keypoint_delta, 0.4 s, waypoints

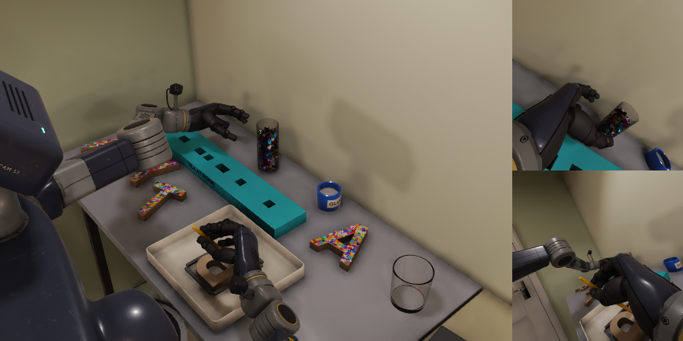R -117 767 829, -82 16 55, 42 -48 77, 4, tips 14 35 125, 21 54 126, 4 54 125, -13 54 123, -28 50 109. L -68 808 1288, 89 38 -25, -27 0 -96, 84, tips 15 2 124, 24 -96 126, 6 -96 125, -10 -40 66, -21 -39 59. Base. Camera 926, -1 59 80, 100 2 0

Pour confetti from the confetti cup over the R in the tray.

R476500481502497502498501495t502517494i499492497m501494498r501495498 L500500500501500505499500496t500500500i500501500m500500500r500500500l500500500 B500500500
